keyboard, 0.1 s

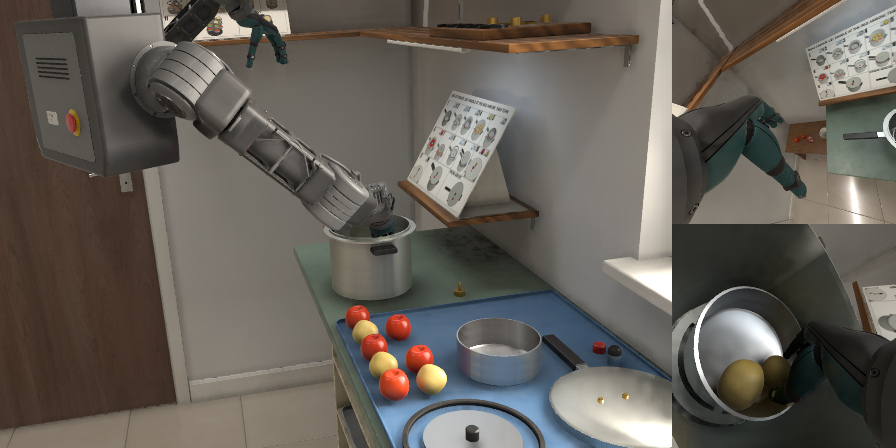R 104 627 1599, 31 95 -8, -4 9 100, 36, tips 15 12 124, 14 81 125, 6 44 70, -10 42 62. L -194 125 1858, 0 100 0, -74 0 -67, 96, tips 15 12 123, 21 -106 124, 4 -106 125, -13 -107 122. Base. Camera 687, -2 31 95, 100 6 0

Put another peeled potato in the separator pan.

R> a1 r12 x1
